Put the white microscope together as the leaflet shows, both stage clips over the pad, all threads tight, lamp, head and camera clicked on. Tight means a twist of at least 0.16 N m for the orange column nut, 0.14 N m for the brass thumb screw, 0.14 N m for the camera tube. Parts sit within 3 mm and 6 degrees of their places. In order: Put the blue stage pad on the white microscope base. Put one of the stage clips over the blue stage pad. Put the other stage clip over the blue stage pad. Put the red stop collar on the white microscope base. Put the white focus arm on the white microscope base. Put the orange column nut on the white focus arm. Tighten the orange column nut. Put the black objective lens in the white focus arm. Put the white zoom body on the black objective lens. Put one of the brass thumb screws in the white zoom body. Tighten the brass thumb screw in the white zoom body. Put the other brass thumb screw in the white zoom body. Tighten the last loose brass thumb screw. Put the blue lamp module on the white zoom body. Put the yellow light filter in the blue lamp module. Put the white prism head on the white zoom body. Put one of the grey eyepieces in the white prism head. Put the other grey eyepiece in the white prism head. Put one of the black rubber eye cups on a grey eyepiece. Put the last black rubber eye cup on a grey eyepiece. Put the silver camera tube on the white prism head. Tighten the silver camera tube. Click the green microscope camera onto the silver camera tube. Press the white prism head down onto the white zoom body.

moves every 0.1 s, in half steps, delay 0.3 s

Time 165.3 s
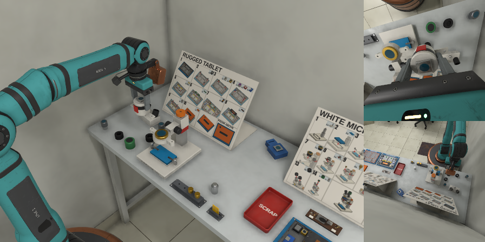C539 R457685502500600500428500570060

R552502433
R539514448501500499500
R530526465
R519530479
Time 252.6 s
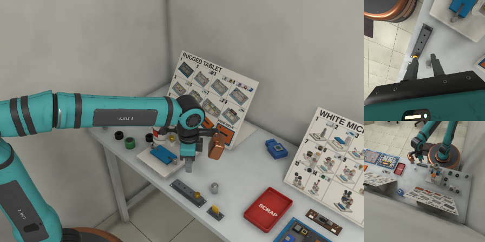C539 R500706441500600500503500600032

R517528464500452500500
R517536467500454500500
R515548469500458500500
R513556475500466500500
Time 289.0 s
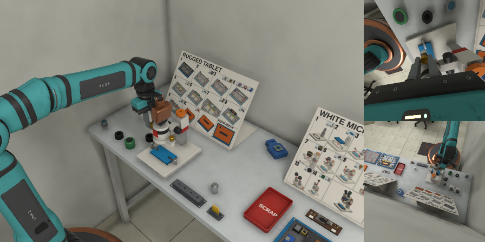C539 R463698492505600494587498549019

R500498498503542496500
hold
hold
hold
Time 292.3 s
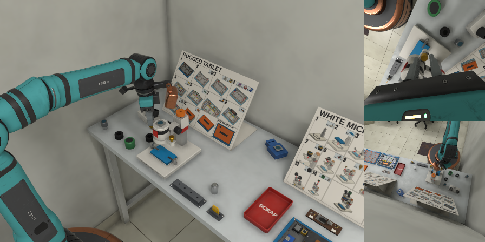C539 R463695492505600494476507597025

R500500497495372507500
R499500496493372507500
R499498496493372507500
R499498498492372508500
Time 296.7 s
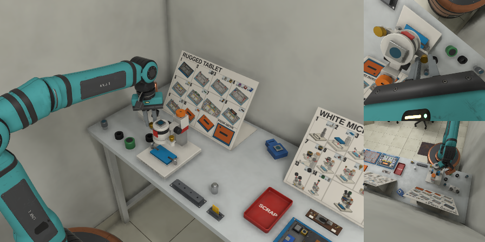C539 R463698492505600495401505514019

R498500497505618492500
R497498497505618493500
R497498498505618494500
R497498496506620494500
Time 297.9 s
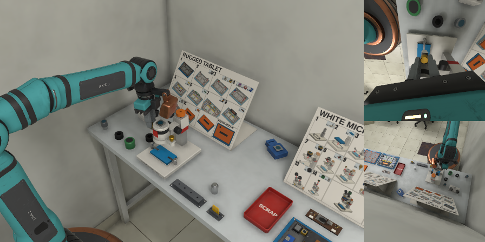C539 R463698492506600495552502586019

R499498497506596494500
R499498497504570495500
R498500498502542498500
hold
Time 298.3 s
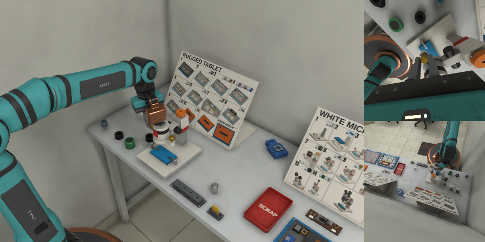C539 R463698492505600495596496526019

hold
hold
hold
R500500498502500500515
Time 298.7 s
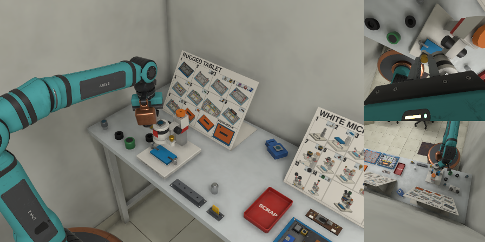C539 R463698492505600494600495502019

R500500498502500500506
hold
R500498496
hold
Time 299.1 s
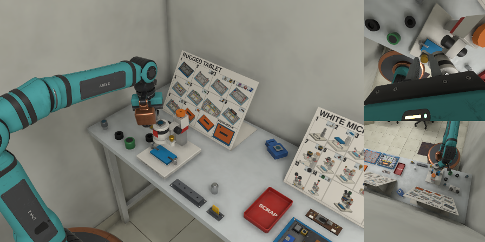C539 R463698492505600495600495501034

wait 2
R500500498498484500500
R500498498498462502500
R500496498496430504500
R498492498495402506500
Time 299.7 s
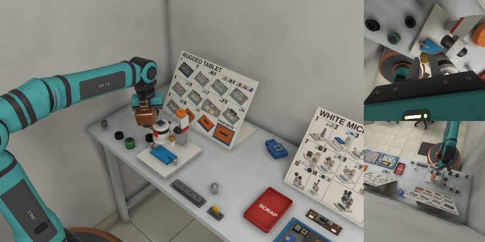C539 R463698492505600495600495502025

R498490498495382505500
R499488497494374506500
R499488497494372506500
R498488499492372506500
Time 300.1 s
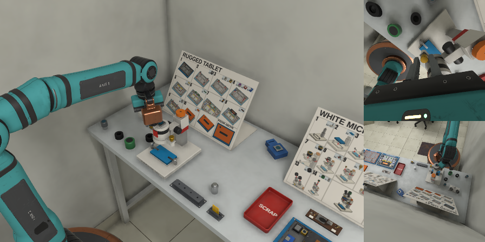C539 R463697492505600495591498542025

R499492498494372505500
R499494498494372506500
R499496496494372506500
R499498496493372507500
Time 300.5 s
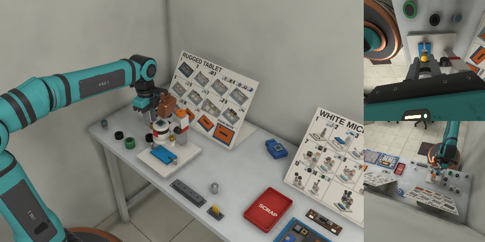C539 R463696492505600494539503592025

R500498498494372508500
R500500498494372507500
R501500498495372506500
R500500497494372508500
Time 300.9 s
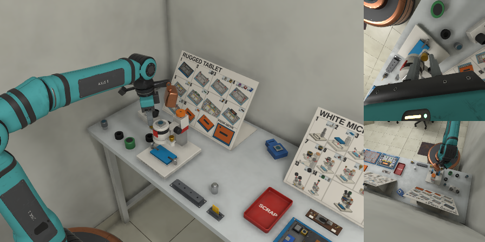C539 R463695492506600494467507594025

R500498497493372507500
R499498496493372507500
R500498496494372507500
R499500496493372508500
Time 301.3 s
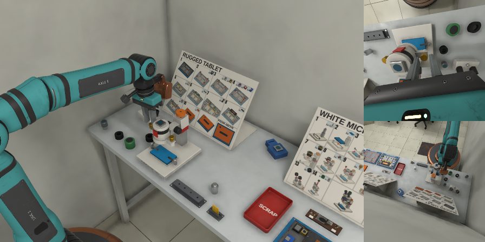C539 R463695492506600495417508555025

R500504496494372508500
R500506498493372507500
R501508496494372506500
R502510497493372508500
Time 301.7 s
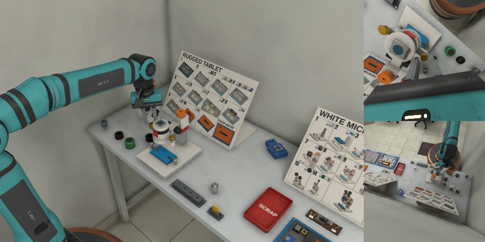C539 R463695492506600495403504475025

R501510496493372508500
R500510497493376508500
R501508497494398505500
R501506497495424504500
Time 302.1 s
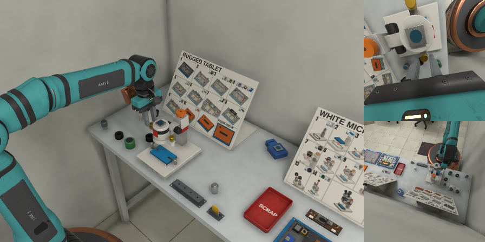C539 R463696492506600495438500421025

R500502498498456502500
hold
hold
R500500496500498500500
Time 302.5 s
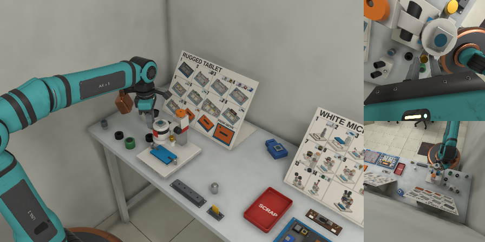C539 R463698492505600495499495400025

hold
hold
R500498498
hold
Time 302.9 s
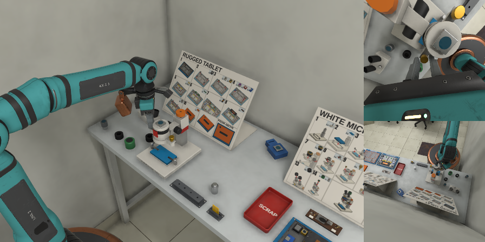C539 R463698492505600495505495400025

hold
R500500498500500500496
hold
R500500498500500500496
R500498496500500500496
hold
R500498496500500500496
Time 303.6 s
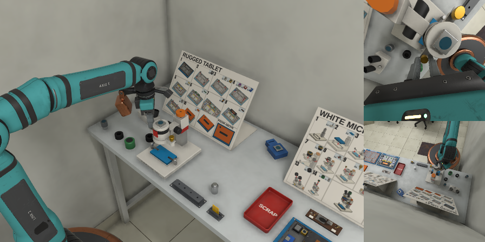C539 R463698492505600495505495400020

hold
R500498498500500500505
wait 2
R500500496502516498500
R500500496502534498500
R500500496504566496500
R500500498504592496500
R500498498505610493500
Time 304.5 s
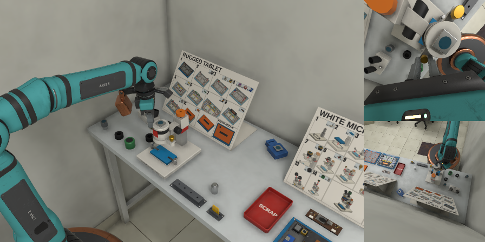C539 R463698492505600495498495400019

R499498498507616494500
R499498498507618492500
R501500497507618493500
R500500497507618493500
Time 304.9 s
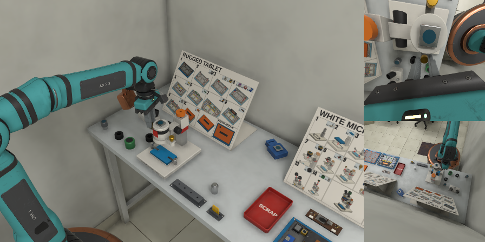C539 R463698492505600494444498417019

R500500497508618493500
R499500497508618493500
R499500496507618492500
R500500496507618491500
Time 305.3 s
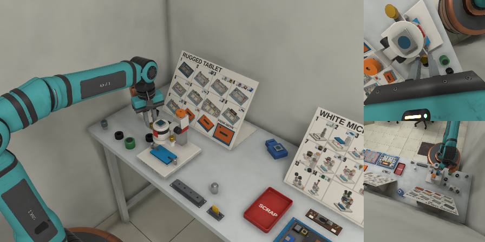C539 R463698492505600494407502463019

R500500496506618492500
R499500496506620492500
R499500498506620493500
R499500498506620491500
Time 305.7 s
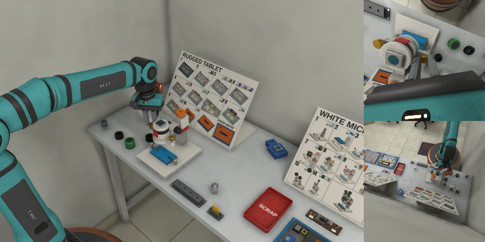C539 R463698492505600495408507538019

R499500499506618492500
R500500497506618492500
R499500497505618494500
R499500497506618494500
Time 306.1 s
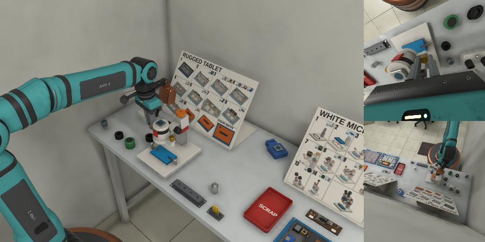C539 R463698492505600495454507588019

R500500498505618495500
R500500498506618494500
R500500498507620494500
R499500498506620493500
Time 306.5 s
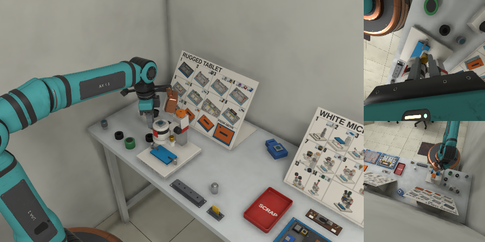C539 R463698492506600495520504598019

R501500497508620493500
R500498497506618495500
R500498497508614493500
R499498497506596494500
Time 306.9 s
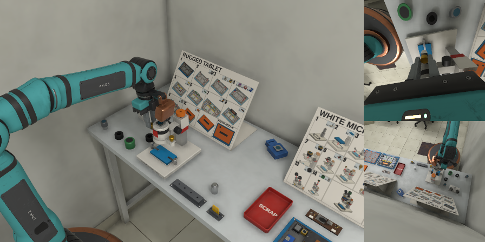C539 R463698492505600494572500569019

R499498497504572495500
R499498496502542498500
hold
hold
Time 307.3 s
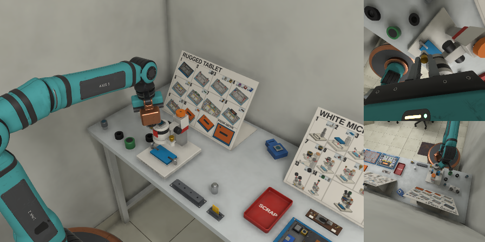C539 R463698492505600495599495515019

hold
hold
R498500498500500500515
R498500498500500500506
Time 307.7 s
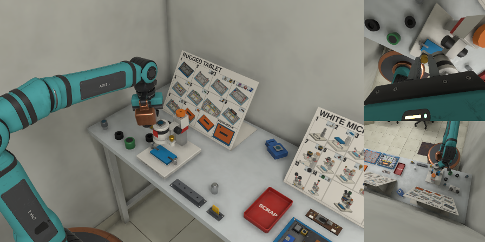C539 R463698492505600495600495501019

R500500498
hold
hold
R500498496
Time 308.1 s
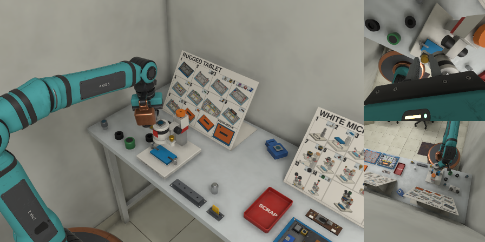C539 R463698492505600495600495501025

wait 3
R500498498500482500500
R500498498498460502500
R500494498496426504500
R498492498495396506500
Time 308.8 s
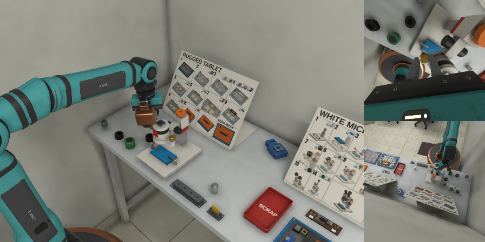C539 R463698492505600495600495503025

R498488498494376507500
R499486497493368506500
R499486497494366506500
R499488499493364507500
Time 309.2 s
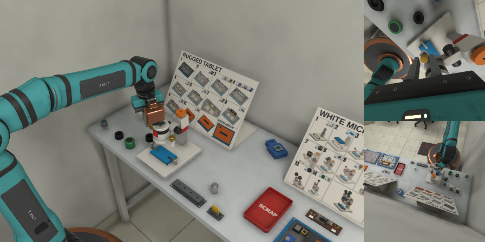C539 R463698492505600495590498544025

R499492498493364508500
R499494498493364508500
R501498498493366506500
R500498496494366506500
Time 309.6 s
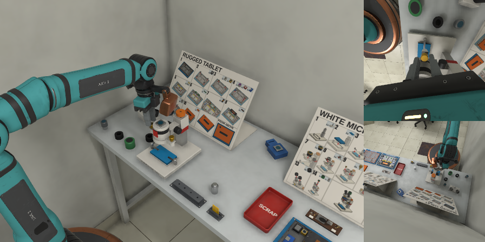C539 R463695492505600494524504597025

R501500496495366507500
R501498496493364508500
R501498498493364508500
R500498497493368507500
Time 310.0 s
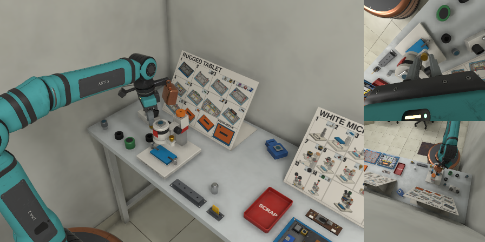C539 R463695492505600494457508590025

R499500498495390506500
R501500497497418504500
R501502498499444502500
R499504496498460502500
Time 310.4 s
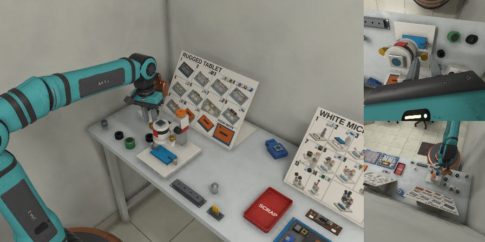C539 R463695492506600494404507527025

R500508496498468502500
R500512496498474502500
R500514496500480502500
R500512496500484502500
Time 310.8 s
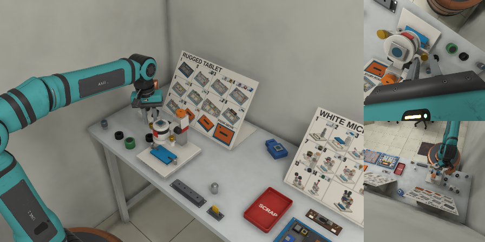C539 R463696492506600495400506501025

R500510496500488500500
R500506496500492500500
hold
hold
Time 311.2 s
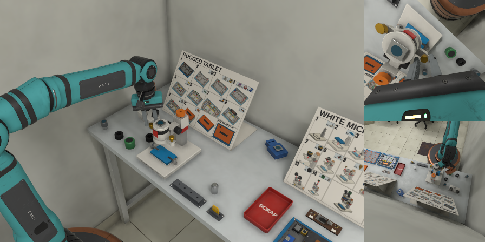C539 R463698492505600495401505489025

R500500498
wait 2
R498500498500500500491
hold
R498500498500500500491
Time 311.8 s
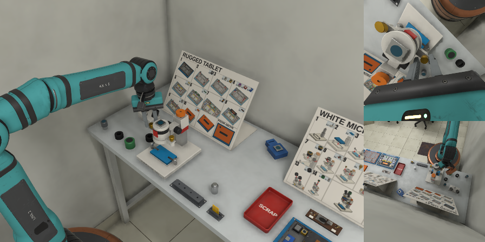C539 R463699492506600495401505486025

hold
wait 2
R500498498500510500500
R500498498502524500500
R500498498502546498500
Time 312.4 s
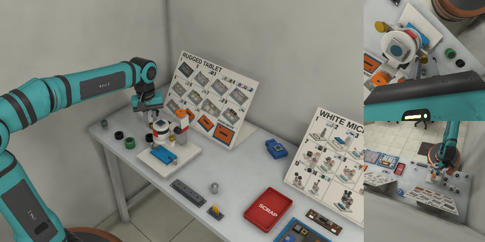C539 R463699492506600495401505487018

R500498498504564496500
R500498498504576494500
R500498498506580494500
R499498496505582493500
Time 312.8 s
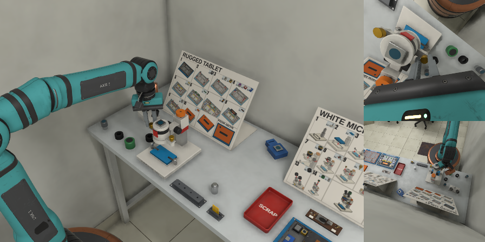C539 R463699492505600494400505503018

R501498496504582492500
R500498496504584494500
R500498496503584493500
R500498497504584492500
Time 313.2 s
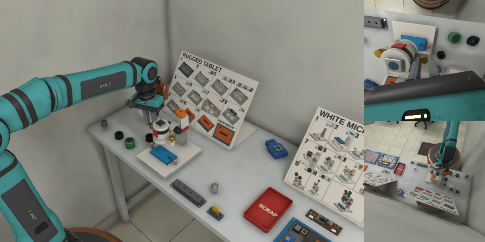C539 R463699492504600495415506552018

R500498497504582493500
R500498497502582494500
R499498497503580495500
R500498496502568496500
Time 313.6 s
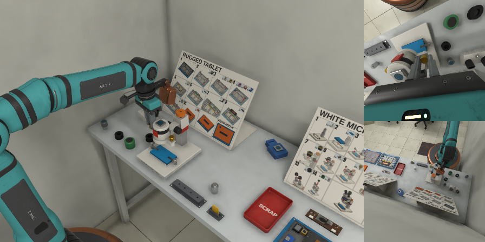C539 R463699492505600495449507586018

R499498496501550496500
R501498496500528498500
hold
hold
